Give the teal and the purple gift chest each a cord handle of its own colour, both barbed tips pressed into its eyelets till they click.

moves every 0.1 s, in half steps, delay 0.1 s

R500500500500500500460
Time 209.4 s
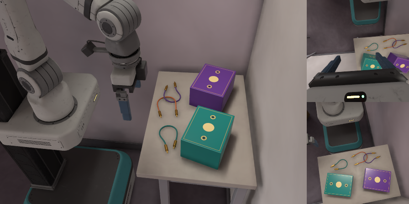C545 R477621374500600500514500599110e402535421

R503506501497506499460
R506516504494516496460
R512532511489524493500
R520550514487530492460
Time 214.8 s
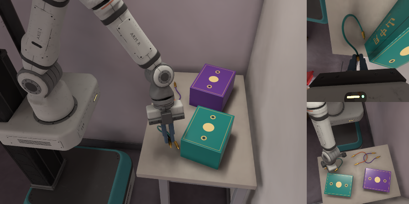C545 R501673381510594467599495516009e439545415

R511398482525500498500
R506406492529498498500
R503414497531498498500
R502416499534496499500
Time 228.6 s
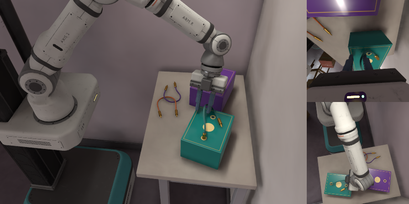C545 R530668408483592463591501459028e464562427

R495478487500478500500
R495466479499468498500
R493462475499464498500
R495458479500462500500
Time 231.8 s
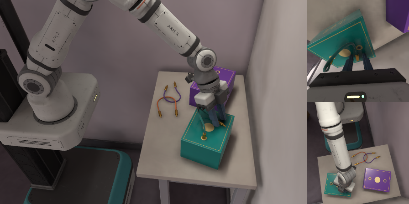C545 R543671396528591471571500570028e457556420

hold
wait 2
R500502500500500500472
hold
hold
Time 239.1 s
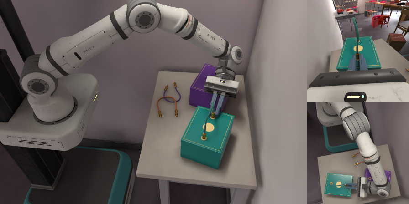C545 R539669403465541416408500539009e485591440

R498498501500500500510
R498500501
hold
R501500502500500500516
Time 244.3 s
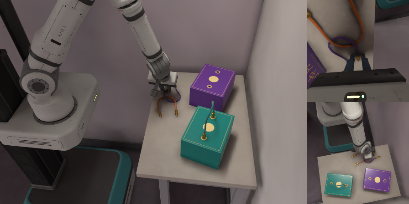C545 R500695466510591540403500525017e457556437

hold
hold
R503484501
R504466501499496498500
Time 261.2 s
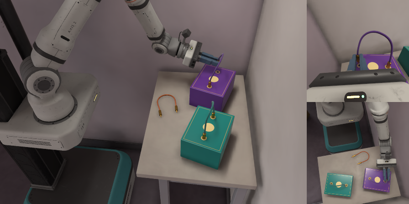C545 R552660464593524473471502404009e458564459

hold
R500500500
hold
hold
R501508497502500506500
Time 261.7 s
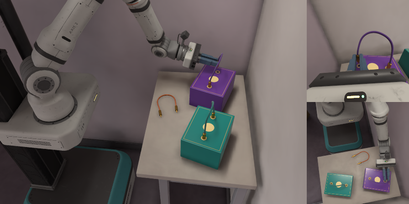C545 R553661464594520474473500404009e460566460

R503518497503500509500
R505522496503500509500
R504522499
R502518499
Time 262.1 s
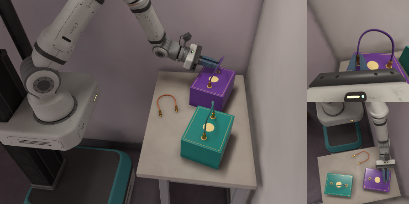C545 R553664463593526474473500404009e460566459

R500516500
hold
hold
hold
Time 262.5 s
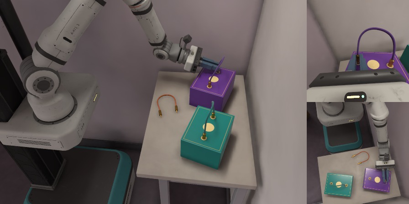C545 R554666463593525474473501404009e462568460

hold
hold
R499510498
R503518497499500504500
R503524497500500506500
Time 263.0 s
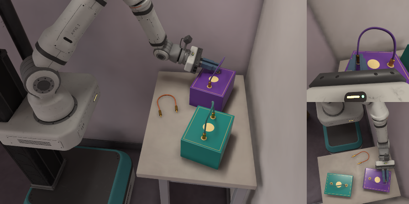C545 R554667463593525474473501404009e462569460

R505530496
R505534496503502508500
R507534495
R505528496501500508500
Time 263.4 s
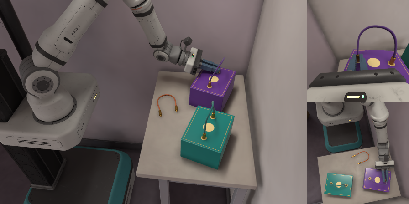C545 R554668463593526474473501404010e464570460

hold
R505524496
hold
R505524496
R505528496
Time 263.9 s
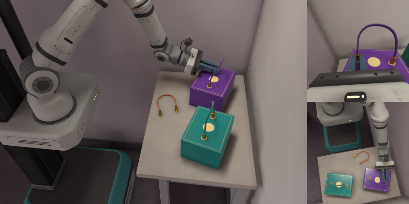C545 R554669463593526474473501404009e464570460

R507532495501500510500
hold
hold
R503514497501500504500
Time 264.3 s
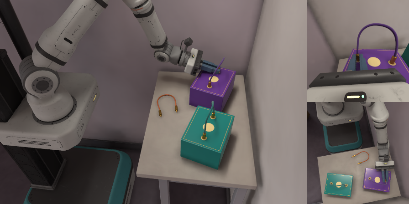C545 R554669463593526474473500404009e464571460

R501502497500500500500
R499498498
hold
hold
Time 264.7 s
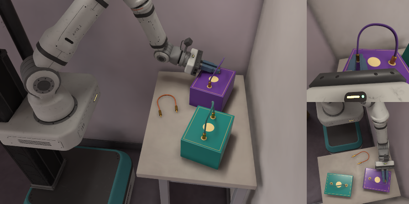C545 R554669463593526474473500404009e464570460

R499500498499502498510
hold
R501502497
R499500498500500500540
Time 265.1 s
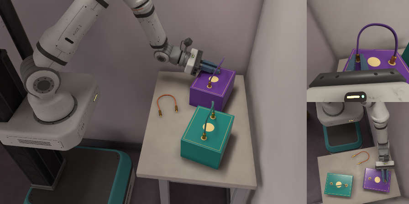C545 R554669463593525474473500404017e464570460

R491494503501500502540
R479484505501500502540
R462464511500500500533
R452446514
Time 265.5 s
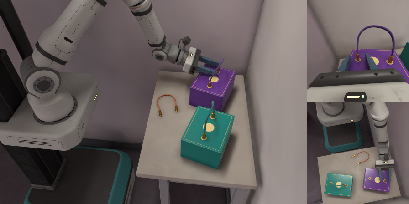C545 R551667464593526474473500404051e462569460

R452430514
R458422513
R461420509
R465424510
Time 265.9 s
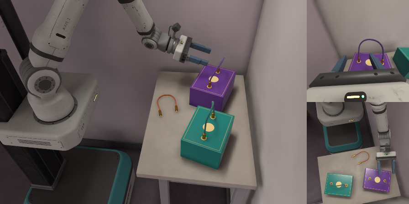C545 R542653466593526474473500404070e451558459

R475442507
R485464505
R494484502
hold
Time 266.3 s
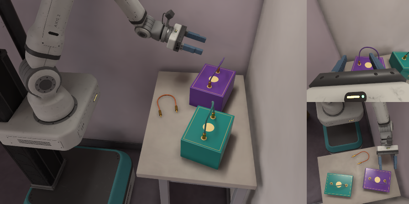C545 R537642468593526474473500404070e440550455

hold
hold
hold
hold
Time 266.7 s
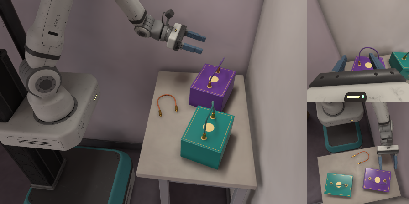C545 R537642468593526474473500404070e440550455

hold
hold
hold
hold
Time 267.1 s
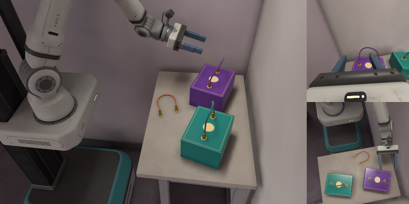C545 R537642468593526474473500404070e440550455

done
